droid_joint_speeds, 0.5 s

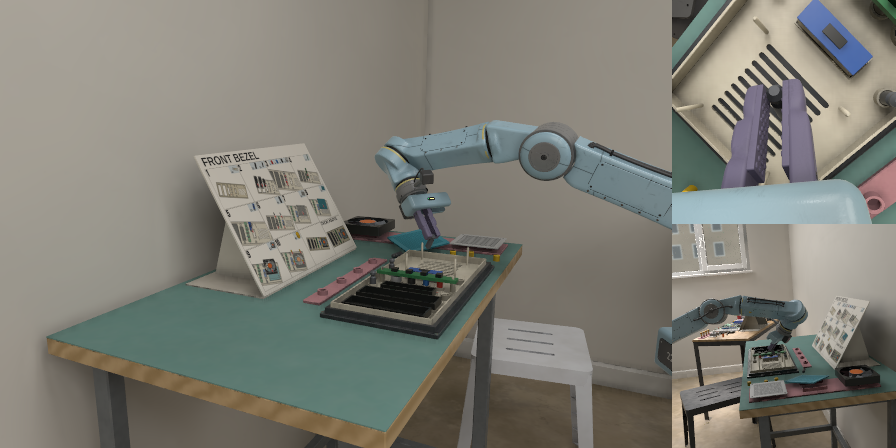R joints 26 62 -11 41 -32 150 -31, 611 -233 94, -30 57 -76, 89 47 0, 10. Torso joints 418. Base. Camera 806 896 352, 0 -98 -21, -100 0 0

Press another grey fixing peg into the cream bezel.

[-0.11, -0.31, -0.24, 1.09, 1.07, -0.20, 0.32, 1.00, 0.000, 0.000, 0.000, 0.000]
